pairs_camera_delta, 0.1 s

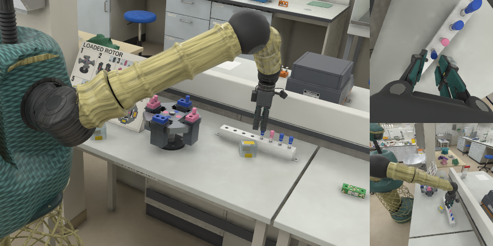R 292 2 1709, -7 88 46, -17 44 -88, 30. Base. Camera 881, 7 -88 -46

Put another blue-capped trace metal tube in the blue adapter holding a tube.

position x=-1 y=+12 z=+6 rotation rx=+0.1 ry=+0.0 rz=+0.0 | base forward=+0 left=+0 turn_left=+0.0
